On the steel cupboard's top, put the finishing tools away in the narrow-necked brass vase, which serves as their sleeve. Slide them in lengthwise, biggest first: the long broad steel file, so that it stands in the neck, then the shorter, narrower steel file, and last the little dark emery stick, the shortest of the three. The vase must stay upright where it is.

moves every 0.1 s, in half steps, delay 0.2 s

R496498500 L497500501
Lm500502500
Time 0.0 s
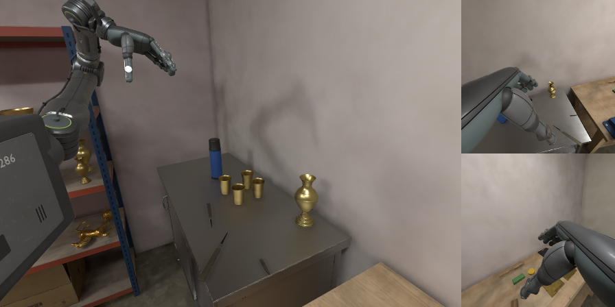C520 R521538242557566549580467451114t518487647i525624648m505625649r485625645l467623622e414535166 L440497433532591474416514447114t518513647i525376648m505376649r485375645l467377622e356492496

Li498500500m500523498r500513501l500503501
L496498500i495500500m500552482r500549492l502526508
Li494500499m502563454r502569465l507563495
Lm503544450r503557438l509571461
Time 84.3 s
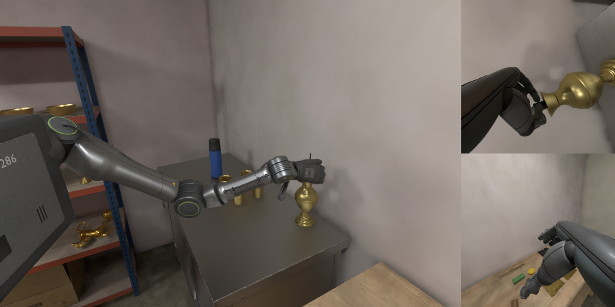C520 R521538242557566549581467451114t518487647i525624648m505625649r485625645l467623622e413534166 L576604460521537590403494525000t521459628i522435630m508447577r488449569l474451562e459602422

Li499494500m500503505r500502505
Lt499501500m500501508r500500505l500502506
Lt499499500m500500507r500500504
Li500499499m500498505l501501504
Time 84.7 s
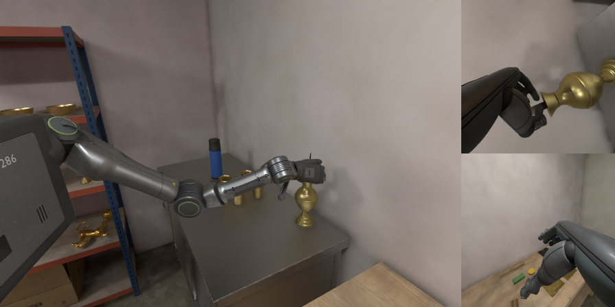C520 R521538242557566549581467451114t518487647i525624648m505625649r485625645l467623622e413534166 L576604460521537590403494525005t521462628i521429630m508449580r488451572l474453564e459602422

Li500500499m500500503r500500502l501500502
Lm500500503r500500502l501500502
hold
Lr500501502
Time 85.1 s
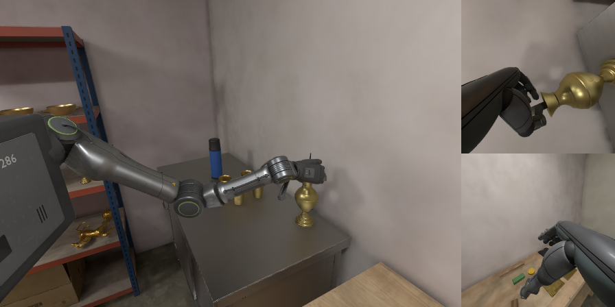C520 R521538242557566549581467451114t518487647i525624648m505625649r485625645l467623622e413534166 L576604460521537590403494525005t520461628i521428630m508449587r488451576l475454570e459602422

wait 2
L494494493t500503500i499497500
L491488482t500507500i499493500
L486478460t500510502i499490500
L482468441t499511502i499489500
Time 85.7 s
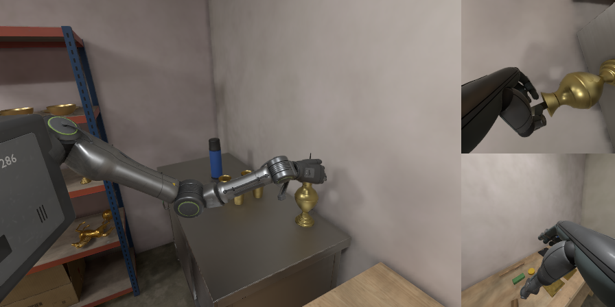C520 R521538242557566549581467451114t518487647i525624648m505625649r485625645l467623622e413534166 L576603458521537590403494525009t520464628i521424630m508448588r488452578l475454571e459602422

L477460418t499511501i499490500
L474454406
L472454405t499503498
L474456415
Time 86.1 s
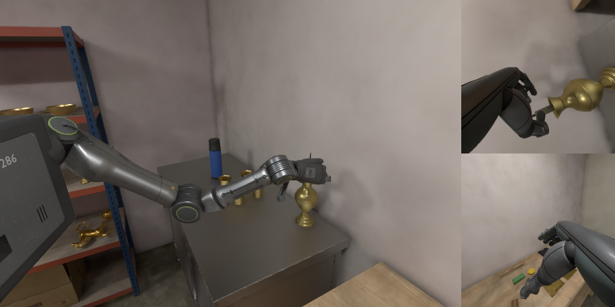C520 R521538242557566549581467451114t518487647i525624648m505625649r485625645l467623622e413534166 L573599449521537590403494525028t520476630i520413630m508448588r488452578l475454571e458603417

L480466435t500500499
L486476456
L490486475
hold
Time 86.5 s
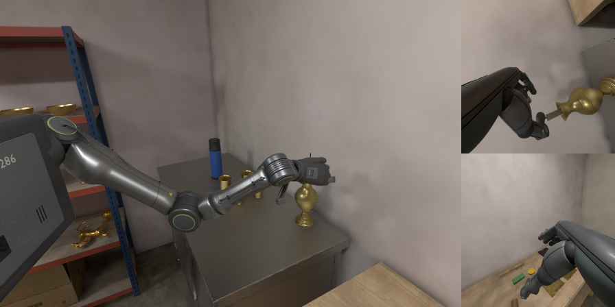C520 R521538242557566549581467451114t518487647i525624648m505625649r485625645l467623622e413534166 L570592434521537590403494525030t519477628i519411630m508448588r488452578l475454571e459605406

hold
hold
hold
hold
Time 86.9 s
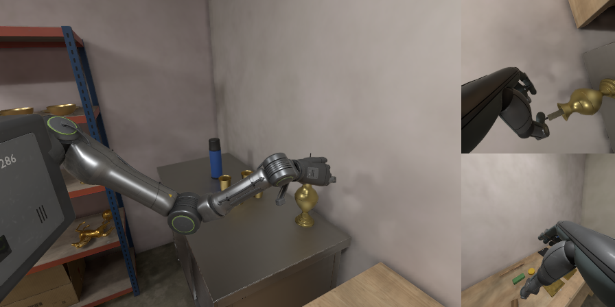C520 R521538242557566549581467451114t518487647i525624648m505625649r485625645l467623622e414534166 L569591433521537590403494525030t519477628i519411630m508448588r488452578l475454571e459605405

hold
hold
hold
hold
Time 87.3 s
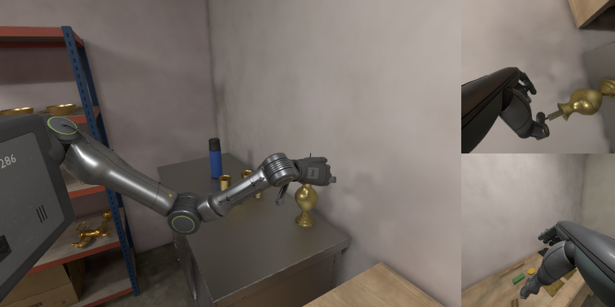C520 R521538242557566549581467451114t518487647i525624648m505625649r485625645l467623622e413534166 L569591433521537590403494525030t519477628i519411630m508448588r488452578l475454571e459605404

hold
hold
hold
hold
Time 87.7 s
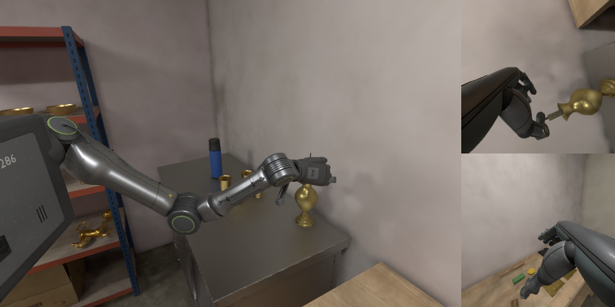C520 R521538242557566549581467451114t518487647i525624648m505625649r485625645l467623622e413534166 L569591433521537590403494525030t519477628i519411630m508448588r488452578l475454571e459605404

done
